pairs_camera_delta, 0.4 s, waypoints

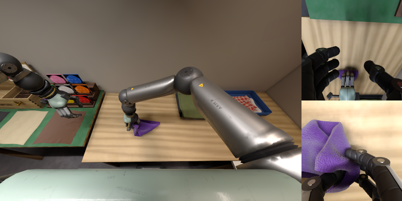R -131 172 727, -5 61 79, -100 0 -6, 9, tips 0 -14 144, 23 -2 145, 0 13 147, -23 0 145. L -419 56 577, 24 57 79, 1 -81 58, 43, tips 0 31 145, 23 -29 147, 0 -30 146, -23 -29 146. Base. Head 0 52. Camera 1490, 0 -61 -79

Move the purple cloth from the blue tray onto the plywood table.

R: position x=-9 y=+3 z=+4 rotation rx=+0.1 ry=+0.7 rz=-1.2 grip=-9 thumb thumb_x=+0 thumb_y=+26 thumb_z=-14 index index_x=+0 index_y=-10 index_z=-6 middle middle_x=+0 middle_y=-17 middle_z=-7 ring ring_x=+0 ring_y=-10 ring_z=-5 | L: position x=+0 y=+0 z=+0 rotation rx=+0.0 ry=-0.1 rz=+0.0 grip=-1 thumb thumb_x=+0 thumb_y=+1 thumb_z=+0 index index_x=+0 index_y=+0 index_z=+0 middle middle_x=+0 middle_y=+0 middle_z=+0 ring ring_x=+0 ring_y=+0 ring_z=+0 | base forward=+0 left=+0 turn_left=+0.0
